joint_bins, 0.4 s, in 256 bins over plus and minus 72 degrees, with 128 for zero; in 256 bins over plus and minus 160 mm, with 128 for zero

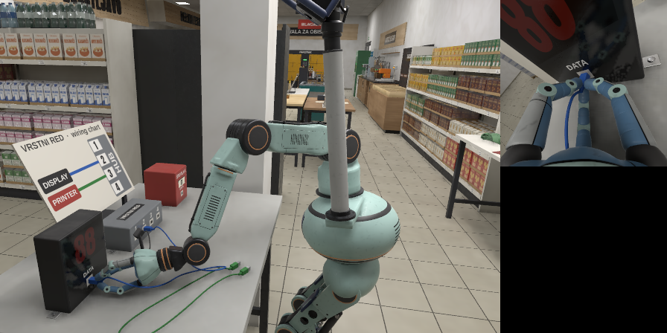R joints -61 70 80 26 -55 137, 406 661 43, 74 64 -22, 12 -45 -88, 6, tips 0 -11 146, 7 6 146, -11 7 147. Torso joints 274. Base. Camera -284 1218 599, 42 -86 -29, -90 -44 2

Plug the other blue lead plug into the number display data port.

128 127 130 128 127 128 0 128 128 128 128 128 128 128 128 128 128 128 128 128
